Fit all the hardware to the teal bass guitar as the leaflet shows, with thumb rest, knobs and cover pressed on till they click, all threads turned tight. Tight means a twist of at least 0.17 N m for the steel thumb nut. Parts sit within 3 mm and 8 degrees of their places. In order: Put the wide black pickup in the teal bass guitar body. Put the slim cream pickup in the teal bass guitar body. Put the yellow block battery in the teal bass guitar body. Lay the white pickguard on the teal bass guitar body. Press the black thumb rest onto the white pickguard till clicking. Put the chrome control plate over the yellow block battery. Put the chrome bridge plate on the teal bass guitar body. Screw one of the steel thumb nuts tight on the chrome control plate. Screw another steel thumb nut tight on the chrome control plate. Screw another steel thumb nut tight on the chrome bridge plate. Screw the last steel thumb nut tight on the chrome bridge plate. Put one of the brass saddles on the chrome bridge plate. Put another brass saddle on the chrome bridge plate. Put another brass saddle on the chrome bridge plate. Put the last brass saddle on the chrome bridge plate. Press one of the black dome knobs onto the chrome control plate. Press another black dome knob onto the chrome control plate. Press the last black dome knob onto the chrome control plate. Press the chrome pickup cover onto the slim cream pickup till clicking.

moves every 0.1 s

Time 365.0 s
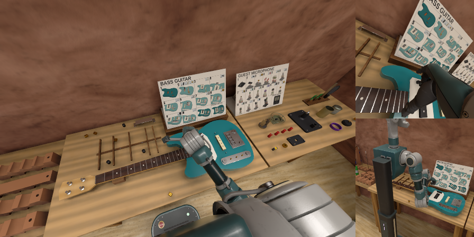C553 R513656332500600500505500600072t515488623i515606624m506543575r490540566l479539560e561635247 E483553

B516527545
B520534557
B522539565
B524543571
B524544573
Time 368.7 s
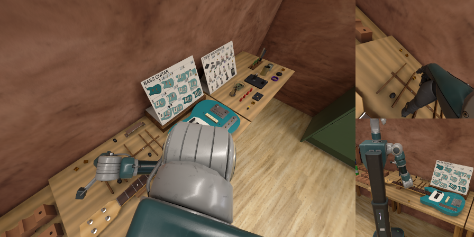C553 R424656295500600500419500559072t515488623i515606624m506543574r490540566l479539560e522634290 E426553

hold
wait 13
R491500500t500506502i500490502
R480500502500499500500t500512502i500484502
R465502505500497500500t500513501i500485501
R454504507500496500500t500510500i500489500
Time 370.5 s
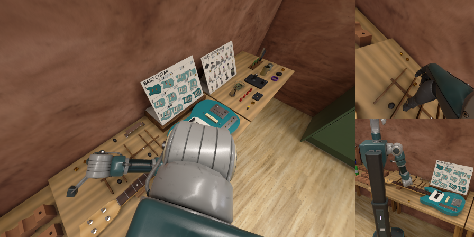C553 R413657297501600500417500556051t515501626i515589626m506543574r490540566l479539560e514635291 E426553

R446508509500496500500i500489500
R442511509500496501500t500505499i500489500
R442514510500496501500t500509500i500489500e451490506
R443517509500496501500t500510500i500488500e452484516
R444520509501496501500t500510500i500495500e452481514
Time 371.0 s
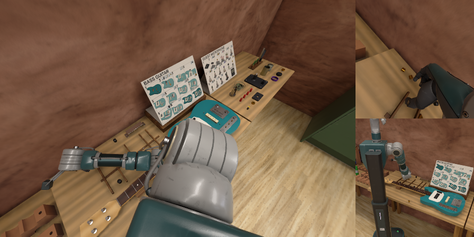C553 R383665303501600500414501550031t515512625i515572626m506543574r490540566l479539560e488630295 E426553

R445522510501496501500t500509500i500495500e452478510
R450525508500497501500t500509500e454476506
R459527508500498501500t500502499i500495499e459477500
R474525505500498501500t501515496i502482495m500500498r500501498l500500498
R488520501t500504500i499500500m501500500r500500501l501500500
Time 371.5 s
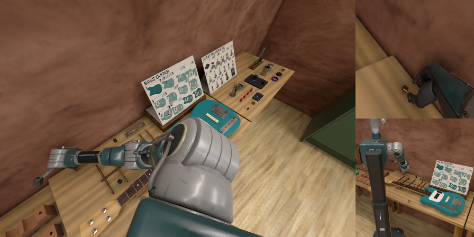C553 R362679307501600500411501546010t516526623i516560623m506543573r490540565l478539559e466619296 E426553

R497512499t501510498i501493498m500500499r500500499l500500499
Rt500497501i499509502m500500501r500500501l500500501
Rt499497501
hold
R501500499
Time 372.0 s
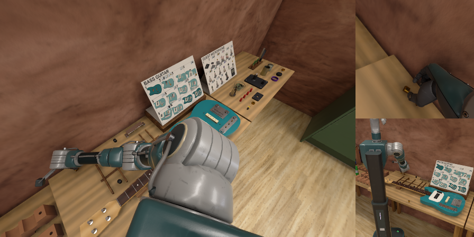C553 R361681307501600500411501546016t515525624i515568625m506543574r490540566l478539559e465619295 E426553

R502505497
R502509495501501500500
R502511496
R501510498t500504500i499498500
R501508499t500506500i499496500
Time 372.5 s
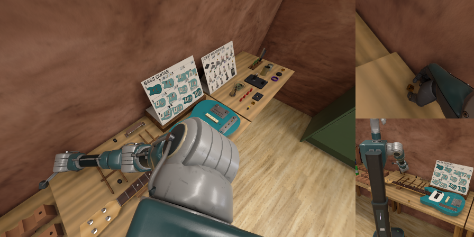C553 R361686307501600501412500547016t515525624i515568625m506543574r490540566l478539559e464619294 E426553

R501506499t500506500i500495500
R501503499t500505500i500495500
Rt500504500i501495500
Rt500504500i501495500
Rt500505500i501495500
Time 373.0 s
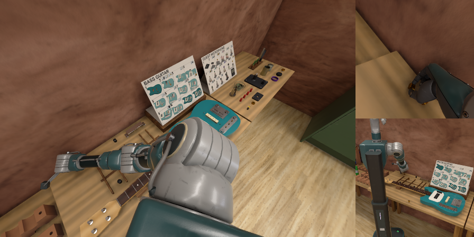C553 R361687307501600501412500547004t515533625i516561626m506543574r490540566l478539559e464619293 E426553

Rt500501500i500498500
Rt501506498i501493498m500500499r500500499l501500499
Rt502513495i502487495m500500497r500500497l501500497
Rt502518493i503483493
Rm500500497r500500497l501500497
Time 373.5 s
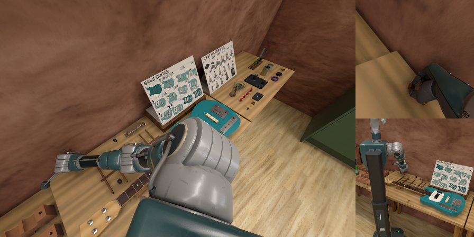C553 R361687306501600501412500547002t515535624i516559625m506543571r490540563l479539557e464619293 E426553

R501499500m500500497r500500497l501500498
Rm500500497l500500498
Rt502516495m500500497r500500497l500500498
R501499499
Rm500500497r500501497l500501498
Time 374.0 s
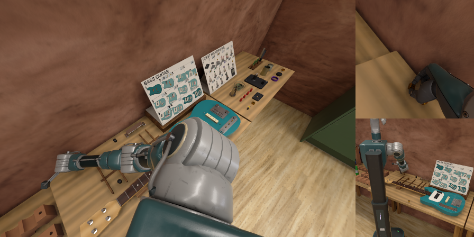C553 R361687307501600501412500547002t515535624i517559625m506544567r490540559l479539554e464619293 E426553

R501495499
R501488498t502517494m500500497l500501498
R503479499r499501498
R507472500500499500500
R518465503m500501499r500501499l500501499
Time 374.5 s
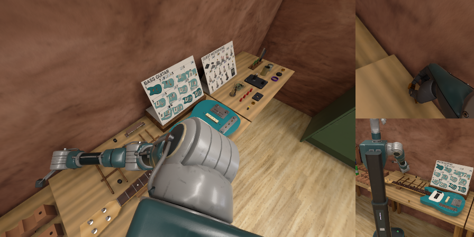C553 R363678307500600501411500546002t515535624i517559625m506544564r490541556l478541551e467620296 E426553

R531461507500498500500
R543463511500497500500m500501499r500502499
R551468514499496500500
R556475515499496499500e550503531
R558482515500496499500e553499531
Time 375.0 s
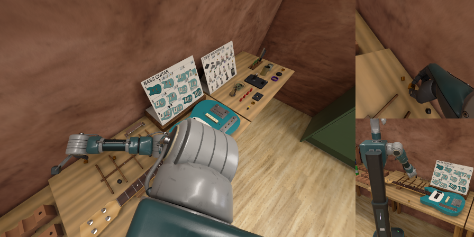C553 R388661313500600501409500540002t515535624i517559625m506545563r490543556l478541551e489625309 E426553

R559487516500496499500
R560491517499496499500
R561495517499496500500
R561498517500496500500
R561499517500495499500
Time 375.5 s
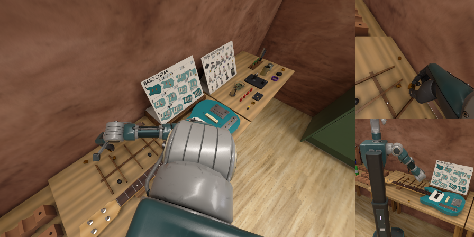C553 R419657322500600501406500533002t515535624i517559625m506545563r490543556l478541551e521620322 E426553

R561499517500496499500
R559499517500496500500
R556499516500496500500t504517494
R547499513500497499500
R534499508500498499500
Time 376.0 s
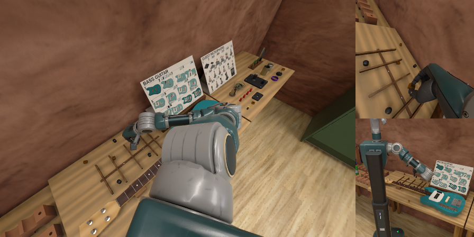C553 R447656330500600500403500526002t516535624i517559625m506545563r490543556l478541551e551601328 E426553

R519500504
R507500502
hold
hold
hold
hold
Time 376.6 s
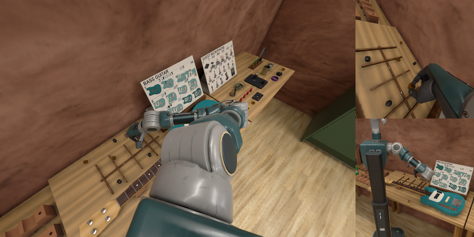C553 R450656331501600500403501525002t516535624i517559625m506545563r490543556l478541551e555597327 E426553

hold
R500501498
hold
R500500499
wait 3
Rt502517494 B499496496
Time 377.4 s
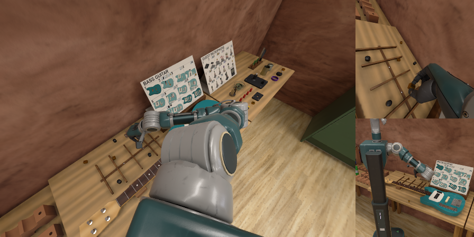C553 R450657331501600500403501525002t516535624i517559625m506545563r490543556l478541551e555597327 E426553

B497491490
B495484483
B493477477
B492471470
B490466464
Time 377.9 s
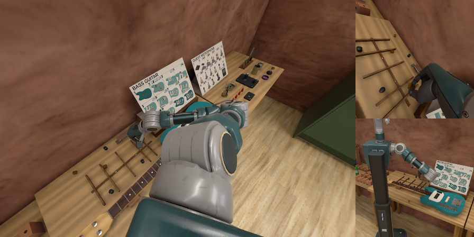C553 R451657332501600500403501525002t516535624i517559625m506545563r490543556l478541551e558597329 E426553

B489462460
B487459456
B486456453
B485454450
B485453450
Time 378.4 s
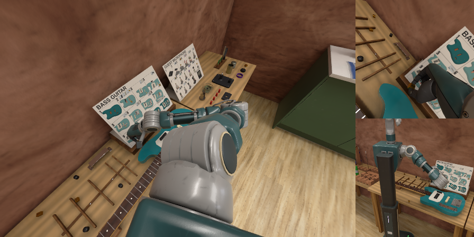C553 R450657331501600500403501525002t516535624i517559625m506545563r490543556l478541551e559597329 E426553

B485453449
B485453450
B485455452
B486458455
B488462459
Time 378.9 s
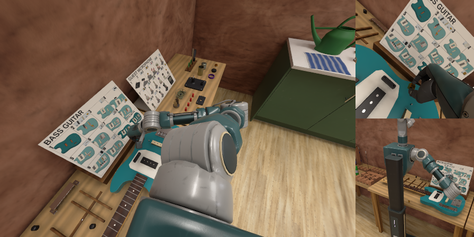C553 R450657331501600500403501525002t516535624i517559625m506545563r490543556l478541551e555597327 E426553

B490465463
B491470468
B493476474
B495482481
B497488487
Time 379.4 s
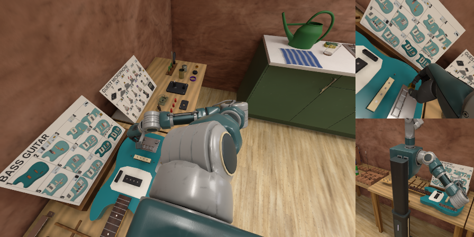C553 R450657330501600500403501525002t516535624i517559625m506545563r490543556l478541551e555597326 E426553

B498494494
hold
hold
hold
hold
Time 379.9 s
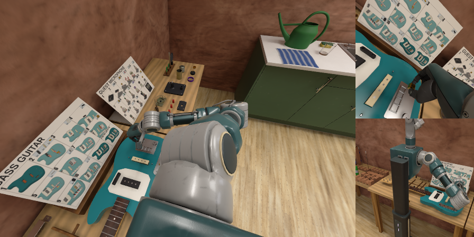C553 R450657331501600500403501525002t516535624i517559625m506545563r490543556l478541551e555597327 E426553

hold
hold
hold
hold
R498509498500499500500
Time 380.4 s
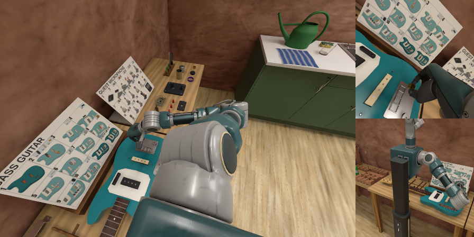C553 R450657331501600500403501525002t516535624i517559625m506545563r490543556l478541551e555597327 E426553

R497518497
R497522497500499500500
R499521498t501517494
R500513499
R500504499
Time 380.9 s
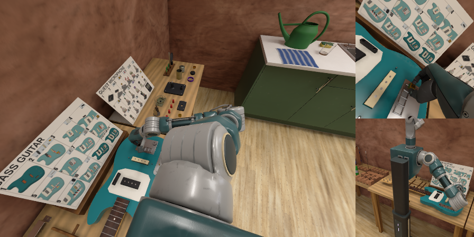C553 R449666331501600500403501524002t516535624i517559625m506545563r490543556l478541551e553601325 E426553

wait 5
R499499498
hold
hold
R500499499
hold
R501502499501500501500
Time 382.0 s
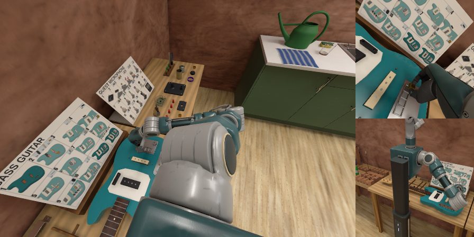C553 R449666331501600500403501524002t515535624i517559625m506545563r490543556l478541551e553602325 E426553

R502506499501502502500
R502509498
R501510498
R500510499500501500500
R500507500
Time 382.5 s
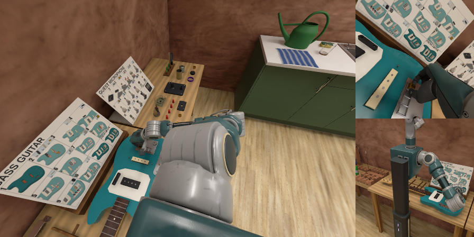C553 R449671331499600501404499526002t515535624i517559625m506545563r490543556l478541551e554605322 E426553

hold
hold
R501500499
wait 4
R501500499
hold
hold
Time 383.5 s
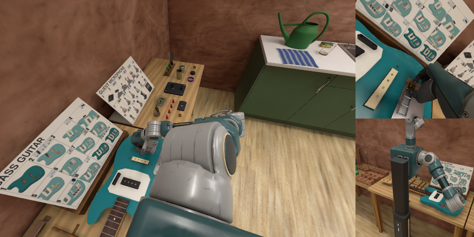C553 R450671331499600501404499527002t516535624i517559625m506545563r490543556l478541551e554605321 E426553

R501500499t502508498i501491498
Rt500499500i500499500
Ri500501500
Rt500498500i500501499
Rt500498500i500501500
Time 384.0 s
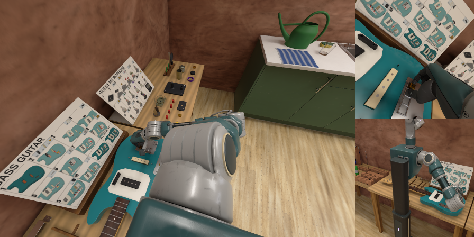C553 R450672331499600501404499527005t516533624i517562625m506545563r490543556l478541551e554605321 E426553

Rt500497500i500502500
Rt500497500i500503500
hold
hold
Rt500499500i499501500m500499504r500498504l500500502
R500496499t500499500m500498507l500499503
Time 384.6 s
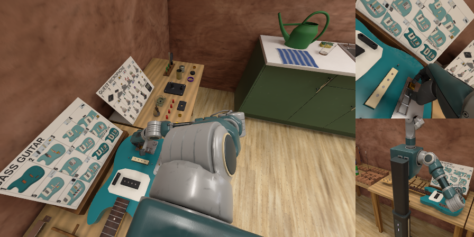C553 R450672331499600501404499527010t515530624i517565625m506545563r490543556l478541551e554605321 E426553

R500489499i499500500m500498507r500498507l501498506
R500479499m500498504r500500504l500499503
R499470499t500499500m500500502r500500504
R500470499m500500502l500500502
R500476499r500500502
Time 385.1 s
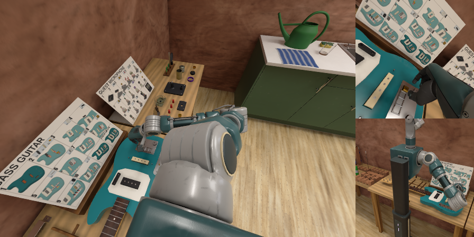C553 R450660331499600501404499527010t515529624i515565626m507542571r490541564l478540556e555600325 E426553

R500485499m500500502r500500502
R499493499m500501502l500500502
Rr500499501
Rl501500501
Rm500501501
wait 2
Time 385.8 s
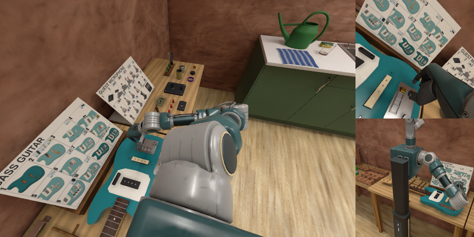C553 R450657331499600501404499526011t515528624i515565626m507544574r490540566l479540559e556598326 E426553

hold
R499499499
hold
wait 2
B501502503
B502509510
